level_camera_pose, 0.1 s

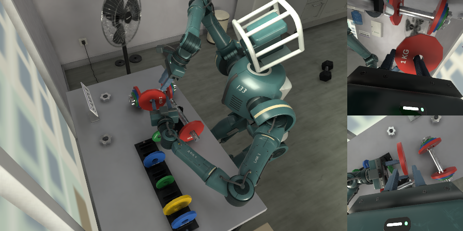R -41 635 723, -50 86 -9, -18 0 98, 36. L -53 715 708, -19 0 98, -98 -1 -19, 49. Base. Camera 1732, 0 75 66, 100 -1 0
R490659431450586491482500598036 L487679427481500598402499481049 B500500500

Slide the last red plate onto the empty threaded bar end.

R488660429455589491481500598036 L487678427481499598402498481034
